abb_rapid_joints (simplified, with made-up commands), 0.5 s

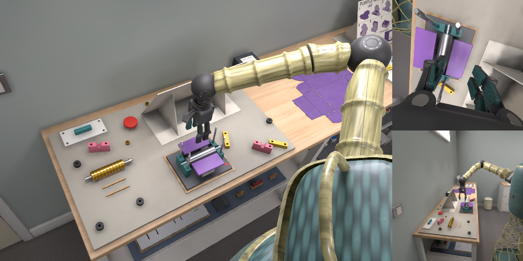R joints 125 57 44 119 -80 -68 -28, 636 -308 164, 0 0 -100, 99 -17 0, 61. Torso joints 727. Base. Camera 130 248 1097, 43 -46 -78, -65 -76 10
MoveAbsJ [125.1,56.7,44.1,118.9,-80.5,-68.0,-27.6], v10, fine, tool0;
g_MoveTo 60.6;
Set_torso [726.9];
Set_base [0.0,0.0,0.0];

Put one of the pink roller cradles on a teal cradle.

MoveAbsJ [135.4,69.1,41.1,122.9,-80.6,-77.7,-19.9], v300, fine, tool0;
g_MoveTo 35.5;
Set_torso [725.8];
